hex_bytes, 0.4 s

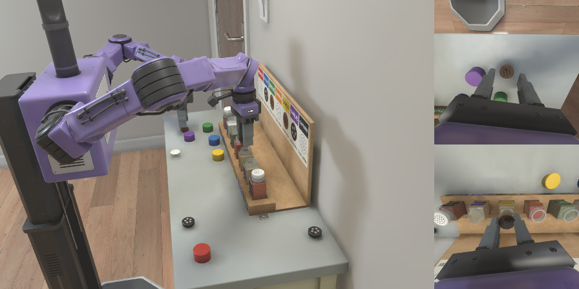R 46 530 1011, 0 100 0, -31 0 95, 32. L -172 614 1349, 0 100 0, 3 0 100, 48. Base. Camera 660, -3 47 88, 100 7 0

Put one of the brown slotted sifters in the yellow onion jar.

7FB8038D7800800800C478008008008008008007E4800800800
